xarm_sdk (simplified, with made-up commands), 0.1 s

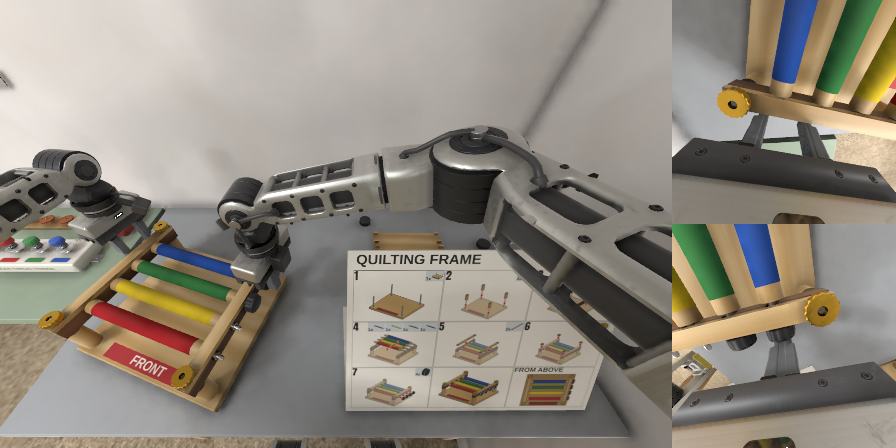R 378 127 102, -1 -1 -100, 95 -32 -1, 0. L 473 456 104, 0 1 -100, -95 31 0, 40. Base. Head 0 45. Camera 121 0 529, 71 0 -71, 0 -100 0
right.set_servo_cartesian([377.9, 126.7, 101.6, -179.6, 0.5, 71.5])
right.set_gripper_position(0)
left.set_servo_cartesian([472.7, 456.4, 103.5, 179.9, 0.6, -107.9])
left.set_gripper_position(309)
base.move(0.0, 0.0, 0.0)
head.move(-0.1, 45.0)

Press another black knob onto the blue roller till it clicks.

right.set_servo_cartesian([375.7, 121.5, 101.7, -179.5, 0.0, 71.5])
right.set_gripper_position(8)
left.set_servo_cartesian([474.9, 457.0, 102.9, 179.8, 0.1, -108.2])
left.set_gripper_position(310)
base.move(-0.1, -0.1, 0.0)
